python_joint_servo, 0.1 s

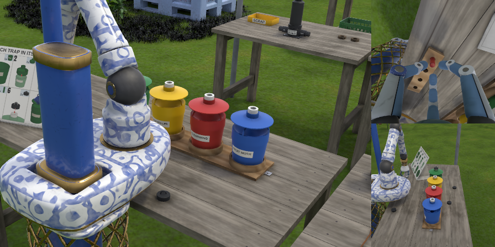R joints -78 33 4 129 -8 18 90, 114 343 77, 0 0 -100, 100 -4 0, 27, tips 0 -21 146, 19 11 146, -18 11 147. Torso joints 582. Base. Camera -883 -861 875, 74 51 -44, 58 -81 4
arm.servo_j([-1.355, 0.575, 0.069, 2.254, -0.132, 0.317, 1.577])
arm.gripper.move(0.027)
arm.move_thumb(0.000, -0.021, 0.146)
arm.move_index(0.019, 0.011, 0.146)
arm.move_middle(-0.018, 0.011, 0.147)
torso.move(0.582)
base.move(0.000, 0.000, 0.000)

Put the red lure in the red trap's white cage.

arm.servo_j([-1.372, 0.625, 0.054, 2.252, -0.136, 0.266, 1.586])
arm.gripper.move(0.017)
arm.move_thumb(0.000, -0.016, 0.146)
arm.move_index(0.014, 0.008, 0.146)
arm.move_middle(-0.014, 0.009, 0.147)
